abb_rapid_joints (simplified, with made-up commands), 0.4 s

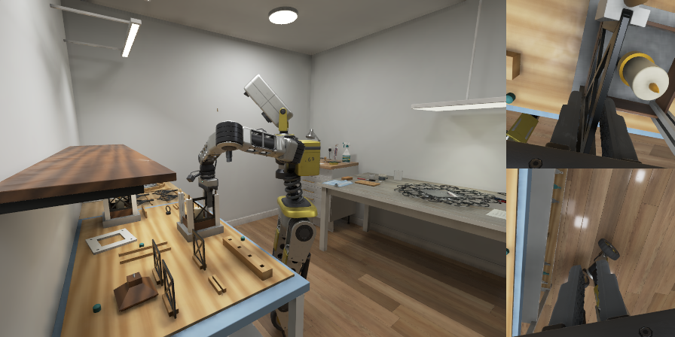R joints 134 81 -116 121 -75 102 -106, 329 -349 291, 0 0 -100, -56 -83 0, 14. L joints 108 35 -118 110 -82 69 -80, 406 132 156, 0 0 -100, 50 -87 1, 20. Torso joints 483. Base. Camera 262 1139 486, -6 -98 -17, -100 6 -1
T_ROB_R: MoveAbsJ [134.1,81.4,-115.7,120.9,-75.2,102.1,-106.2], v10, fine, tool0;
T_ROB_R: g_MoveTo 14.3;
T_ROB_L: MoveAbsJ [107.9,35.2,-118.1,110.2,-81.7,68.6,-80.1], v10, fine, tool0;
T_ROB_L: g_MoveTo 19.6;
Set_torso [482.7];
Set_base [0.0,0.0,0.0];

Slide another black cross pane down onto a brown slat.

T_ROB_R: MoveAbsJ [134.1,81.3,-115.7,120.9,-75.2,102.0,-106.2], v10, fine, tool0;
T_ROB_L: MoveAbsJ [114.9,38.2,-115.4,110.3,-74.3,75.0,-79.4], v200, fine, tool0;
